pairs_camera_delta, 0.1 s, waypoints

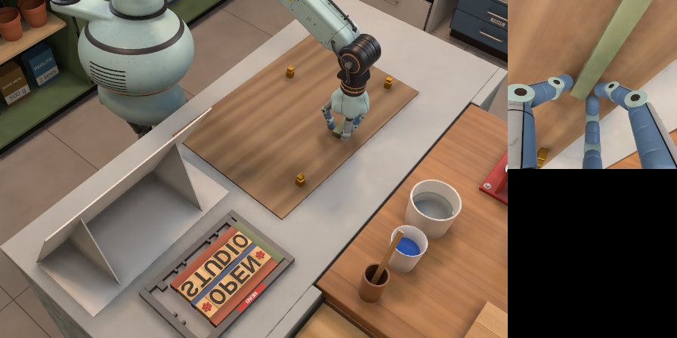R 232 -98 1459, -1 62 78, 82 45 -34, 23, tips 0 -36 146, 10 6 147, -10 6 146. Base. Camera 1116, 1 -62 -79

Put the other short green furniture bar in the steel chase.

rotation rx=+0.5 ry=-0.1 rz=-0.3 grip=-1 thumb thumb_x=+0 thumb_y=+5 thumb_z=+0 index index_x=+2 index_y=+1 index_z=+1 middle middle_x=+0 middle_y=+0 middle_z=+0 | base forward=-1 left=+0 turn_left=+0.0
